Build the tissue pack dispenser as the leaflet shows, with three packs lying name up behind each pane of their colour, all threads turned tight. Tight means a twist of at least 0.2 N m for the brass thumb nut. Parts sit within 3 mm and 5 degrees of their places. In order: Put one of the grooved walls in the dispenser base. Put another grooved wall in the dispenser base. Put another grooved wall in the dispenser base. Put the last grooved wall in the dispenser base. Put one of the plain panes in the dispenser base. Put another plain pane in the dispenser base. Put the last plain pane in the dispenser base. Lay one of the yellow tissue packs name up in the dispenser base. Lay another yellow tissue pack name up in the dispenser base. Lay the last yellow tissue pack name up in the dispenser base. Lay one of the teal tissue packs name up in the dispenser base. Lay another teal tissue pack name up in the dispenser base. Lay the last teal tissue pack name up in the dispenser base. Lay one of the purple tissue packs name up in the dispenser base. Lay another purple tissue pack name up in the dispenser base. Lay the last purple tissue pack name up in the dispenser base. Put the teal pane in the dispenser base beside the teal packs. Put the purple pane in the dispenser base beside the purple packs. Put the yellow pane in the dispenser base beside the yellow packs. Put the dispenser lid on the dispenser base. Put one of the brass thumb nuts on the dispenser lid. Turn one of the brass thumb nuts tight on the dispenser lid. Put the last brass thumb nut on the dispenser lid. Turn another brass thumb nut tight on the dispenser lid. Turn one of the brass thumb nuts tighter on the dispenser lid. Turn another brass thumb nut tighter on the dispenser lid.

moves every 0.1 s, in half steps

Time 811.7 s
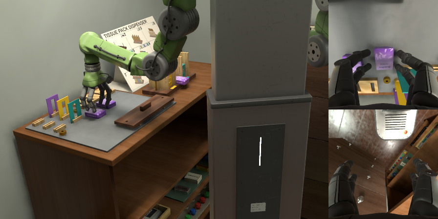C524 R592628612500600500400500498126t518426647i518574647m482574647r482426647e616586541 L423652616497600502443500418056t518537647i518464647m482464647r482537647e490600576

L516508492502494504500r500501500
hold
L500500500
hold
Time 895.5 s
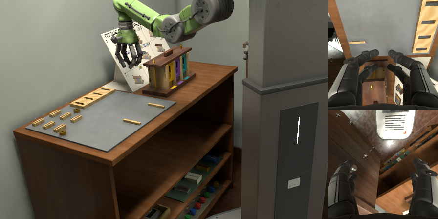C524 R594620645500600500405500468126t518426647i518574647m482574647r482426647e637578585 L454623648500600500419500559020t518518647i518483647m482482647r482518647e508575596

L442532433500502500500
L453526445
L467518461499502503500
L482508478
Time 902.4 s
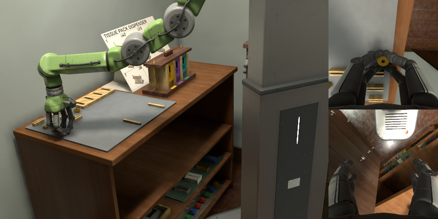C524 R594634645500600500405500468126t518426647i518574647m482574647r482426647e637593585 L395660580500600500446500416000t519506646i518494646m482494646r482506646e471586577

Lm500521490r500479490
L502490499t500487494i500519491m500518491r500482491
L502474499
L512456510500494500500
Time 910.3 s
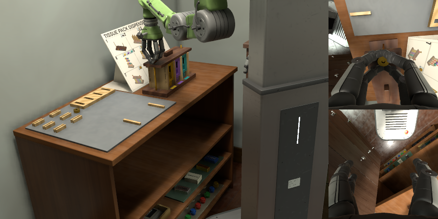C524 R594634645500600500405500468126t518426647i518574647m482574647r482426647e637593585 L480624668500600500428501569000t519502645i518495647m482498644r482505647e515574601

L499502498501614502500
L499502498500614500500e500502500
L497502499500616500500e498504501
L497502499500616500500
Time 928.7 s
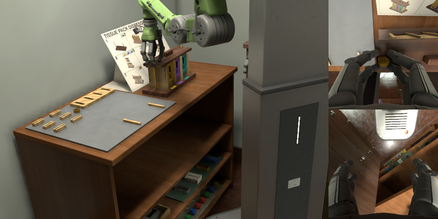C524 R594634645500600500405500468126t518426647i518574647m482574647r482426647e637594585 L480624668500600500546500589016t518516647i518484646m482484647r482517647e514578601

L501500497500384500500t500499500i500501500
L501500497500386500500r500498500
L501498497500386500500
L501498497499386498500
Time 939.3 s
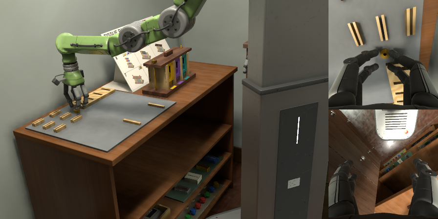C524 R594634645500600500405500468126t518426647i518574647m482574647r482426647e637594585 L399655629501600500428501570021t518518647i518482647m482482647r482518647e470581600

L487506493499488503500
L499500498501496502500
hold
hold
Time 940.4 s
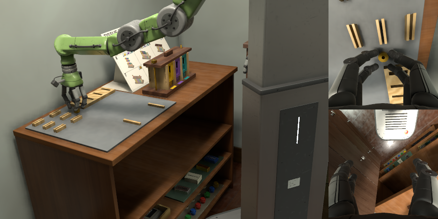C524 R594634645500600500405500468126t518426647i518574647m482574647r482426647e637594585 L398656629500600500426500567021t518518647i518482647m482482647r482518647e468579600

L503518501
L502518499501500502500
L500508500
hold
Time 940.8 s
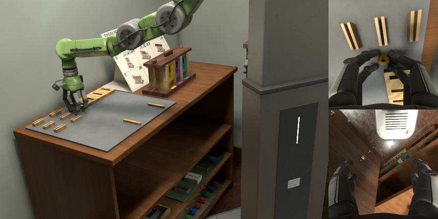C524 R594634645500600500405500468126t518426647i518574647m482574647r482426647e637593585 L398660629500600500426500567021t518518647i518482647m482482647r482518647e468579600

hold
hold
Lt500496500i500503500m500503500r500497500
Lt500494500i500505500m500505500r500495500
Lt500494500i500505500
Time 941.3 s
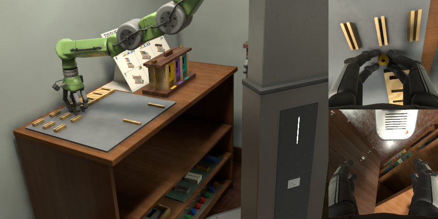C524 R594634645500600500405500468126t518426647i518574647m482574647r482426647e637593585 L398660629500600500426500567015t518515647i518484647m482484647r482516647e468579600

Lt500494500i500505500m500505500r500495500
Lt500494500i500505500m500505500r500495500
Lt500494500i500505500m500505500r500495500
Lt500494500i500506500m500505500r500495500
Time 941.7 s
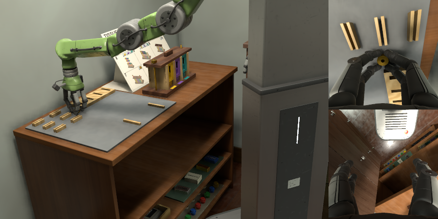C524 R594634645500600500405500468126t518426647i518574647m482574647r482426647e637593585 L398660629500600500426500567003t519508647i518489647m482489647r482511647e468579600

Lt500500499i500500499m500505500r500495500
Lm500500499r500495500
Lt500494497i500508496m500507497r500493497
Lt500489496i500515495m500512494r500488494
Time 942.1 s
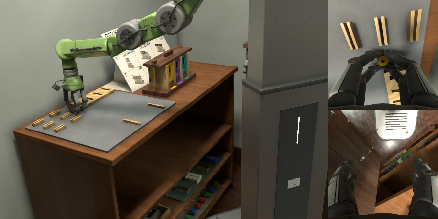C524 R594634645500600500405500468126t518426647i518574647m482574647r482426647e637593585 L398660629500600500426500567000t519507646i518491646m482492646r482506647e468579600

Li500514495r500490494
Lt500490496i500514494m500513494r500489494
L504484498
L504468500500498500500i500514493m500513494r500488494
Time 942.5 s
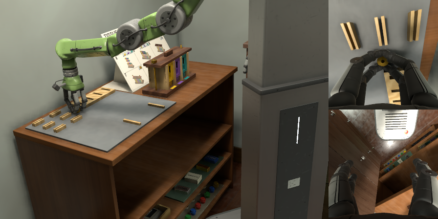C524 R594634645500600500405500468126t518426647i518574647m482574647r482426647e637593585 L398659629500600500426500567000t519502645i518496645m482494646r482505646e468579600

L517450512500488500500t500492496i500512494
L535440525500476500500
L553442539500462500500t499491495i500513494m500514493r500486493
L565450550499452498500t499489495i500515493m500516492r500485492
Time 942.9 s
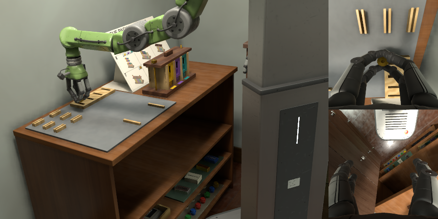C524 R594634645500600500405500468126t518426647i518574647m482574647r482426647e637593585 L404648634499600501416499555000t519502646i518496645m482494646r482505646e474581600

L572460556499446498500t499488494i500517492m500518491r500483491
L571466557499444498500i500517491
L573470557499444498500i500517491
L573470557502446499500
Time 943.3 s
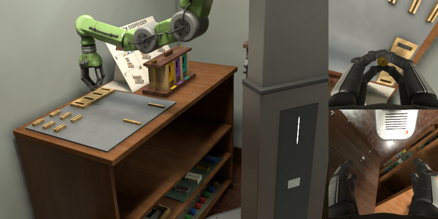C524 R594634645500600500405500468126t518426647i518574647m482574647r482426647e637593585 L418641646499600500402499518000t519502646i518496645m482497644r482503645e483584604

L573472557502446499500
L573472557499446498500
L573472557499446498500
L573474557501448497500
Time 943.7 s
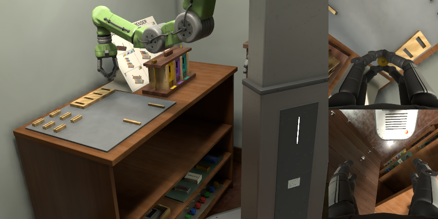C524 R594634645500600500405500468126t518426647i518574647m482574647r482426647e637593585 L433635658499600500402499479000t519502646i518496645m482497645r482503645e491586608

L574474559502448499500
L574472559500448500500
L576472558500448500500
L574472559502448499500
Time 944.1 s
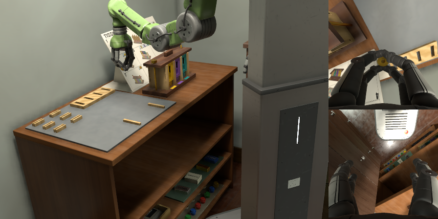C524 R594634645500600500405500468126t518426647i518574647m482574647r482426647e637593585 L446631669499600500414499448000t519502646i518496645m482497645r482503645e497586613

L574472559501448497500
L573472557499450498500
L573472557500450500500
L574472559502448499500
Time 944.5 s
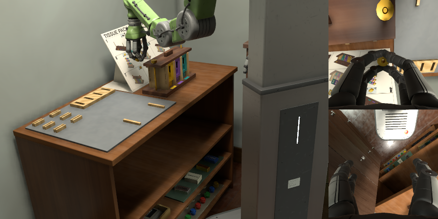C524 R594634645500600500405500468126t518426647i518574647m482574647r482426647e637593585 L464625684499600500443499418000t519502646i518496645m482497645r482503645e501584620

L576474558502448499500
L576474558502448499500e524478539
L573474557502448499500e526472539
L573474557502448499500e527470540
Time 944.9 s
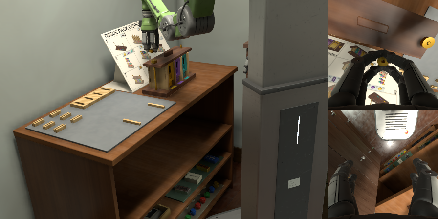C524 R594634645500600500405500468126t518426647i518574647m482574647r482426647e637593585 L477620695499600500473500404000t519502646i518496645m482497645r482503645e507580628

L573476557500446500500
L573478557500446500500
L572480556502446499500
L572484556502448499500
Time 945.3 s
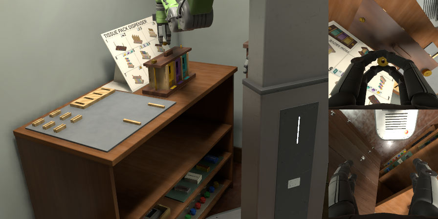C524 R594634645500600500405500468126t518426647i518574647m482574647r482426647e637593585 L494615709499600499516499401000t519502646i518496645m482497645r482503645e512575638

L565492550502452499500
L554500542502458499500
L532512524503474501500
L513518509503488501500
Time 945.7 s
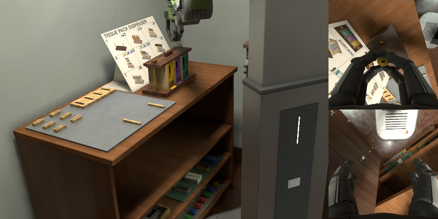C524 R594634645500600500405500468126t518426647i518574647m482574647r482426647e637593585 L506616719499600499544500410000t519502646i518496645m482497645r482503645e517572645

L504514500502496499500t499490495i500515493m500512494r500488494
Lt499492496i500513494m500511495r500490495
L498498496i500512494m500510495
hold
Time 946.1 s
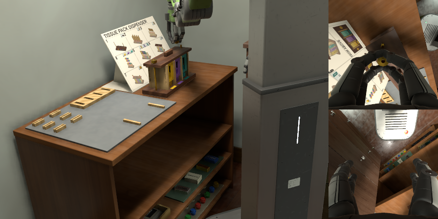C524 R594634645500600500405500468126t518426647i518574647m482574647r482426647e637593585 L506618719500600500545500411000t519502646i518496646m482497645r482503645e518573645

L499498498
L502498499500496500500
L504498500500492500500
L508498503500488500500
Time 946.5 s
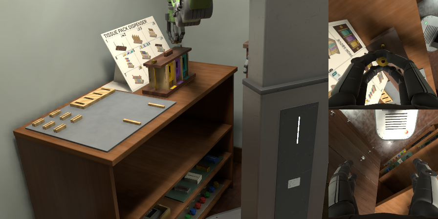C524 R594634645500600500405500468126t518426647i518574647m482574647r482426647e637593585 L506618719500600500547500412000t519502646i518496645m482497645r482503645e518573645

L511498504500484500500
L513498505500482500500
L513498505502482499500
L512496505502482499500
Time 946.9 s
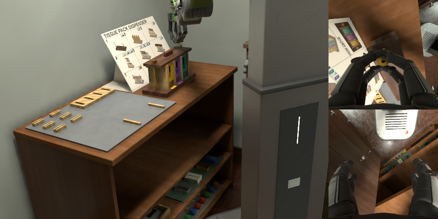C524 R594634645500600500405500468126t518426647i518574647m482574647r482426647e637593585 L509617721500600500558500419000t519502646i518496645m482497645r482503645e519572646

L511498504500482500500
L509498504500484500500
L508500503500486500500
L507506501500488500500
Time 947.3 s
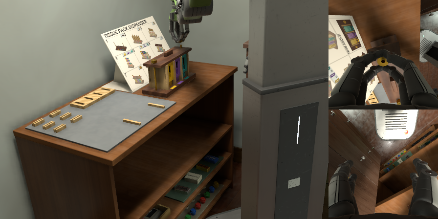C524 R594634645500600500405500468126t518426647i518574647m482574647r482426647e637593585 L511617722500600500566500425000t519502646i518496645m482497645r482503645e520571647

L506510499502492499500
L504508498
L501506497
L499506498
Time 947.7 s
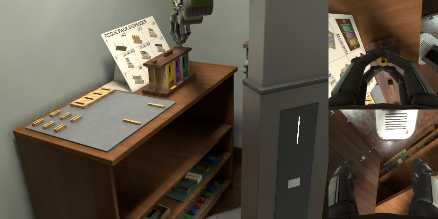C524 R594634645500600500405500468126t518426647i518574647m482574647r482426647e637593585 L512620723500600500570500429000t519502646i518496645m482497645r482503645e520572647

L498508496
L498508496
L501506497
L501502497
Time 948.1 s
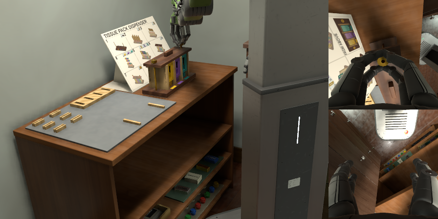C524 R594634645500600500405500468126t518426647i518574647m482574647r482426647e637593585 L512622722500600500570500428000t519502646i518496645m482497645r482503645e520572647

hold
hold
L499498498
hold
L499500498
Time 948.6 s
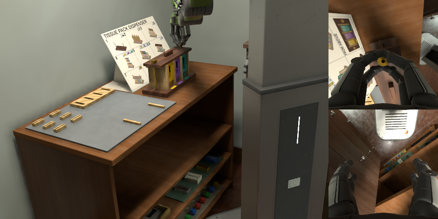C524 R594634645500600500405500468126t518426647i518574647m482574647r482426647e637593585 L512622723500600500570500428000t519502646i518496645m482497645r482503645e520572647

L500504496
L500506496
L501508497
L499504498500524500500
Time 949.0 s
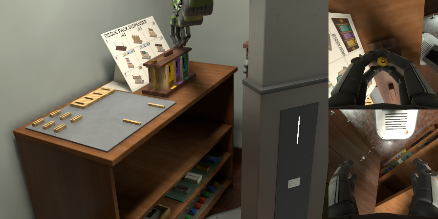C524 R594634645500600500405500468126t518426647i518574647m482574647r482426647e637593585 L512623722500600501569500427000t519502646i518496645m482497645r482503645e520573646

L499502498500568500500
L499502498501602502500r500490495
L499500498501614502500t499491496i500513494m500510495r500489495
L499500498498616501500t499490495i500515493m500512494r500486493
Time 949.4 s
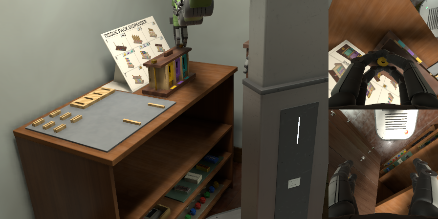C524 R594634645500600500405500468126t518426647i518574647m482574647r482426647e637593585 L512623723500600501504501400000t519502646i518496645m482498644r482504645e520572646

L499500498498614501500t499489494i500517492m500514493r500484492
L499500498500616500500t499488493i500518490m500515492r500483491
L501500497500616500500i500518491
L498502496501616502500
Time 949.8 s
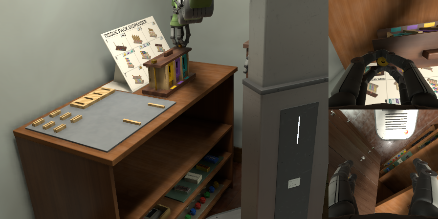C524 R594634645500600500405500468126t518426647i518574647m482574647r482426647e637593585 L512623723500600500429500430000t519501645i518495646m482498644r482505645e520571646

L499502498501614502500
L501500497500614500500i500519490
L501500497500616500500
L499502498500616500500
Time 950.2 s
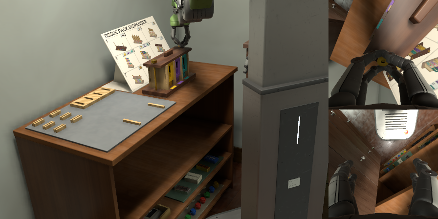C524 R594634645500600500405500468126t518426647i518574647m482574647r482426647e637593585 L512624723500600500400500505000t519500645i518494647m482498644r482505645e520570646

L501500497500616500500
L501500497500616500500t499490495
L501500497500614500500
L500500496500614500500
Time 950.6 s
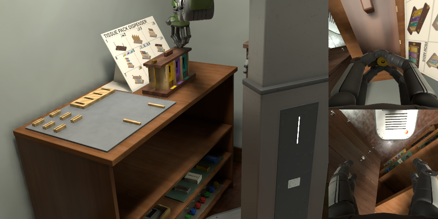C524 R594634645500600500405500468126t518426647i518574647m482574647r482426647e637593585 L512624723500600500436500577000t519500645i518493647m482498644r482505646e520568646

L500500496501616502500
L499500498501616502500
L498500496500614500500
L498500496500614500500
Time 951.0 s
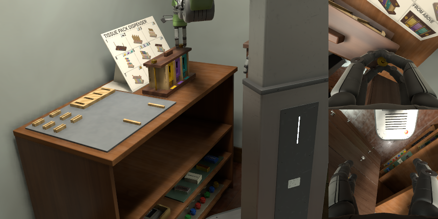C524 R594634645500600500405500468126t518426647i518574647m482574647r482426647e637593585 L512624723500600500514500599000t519500645i518493647m482498644r482505646e520565646

L498500496500616500500
L499500498500616500500
L499500498500614500500
L498500496500616500500
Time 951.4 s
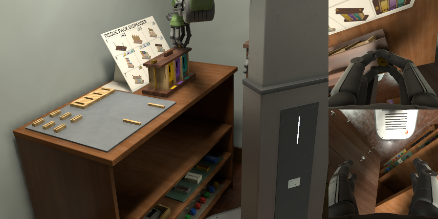C524 R594634645500600500405500468126t518426647i518574647m482574647r482426647e637593585 L512624723500600500577500564000t519500645i518493647m482498644r482506646e520563646

L499500498500616500500
L499500498500614500500
L499500498500616500500
L499500498500590500500e500496500
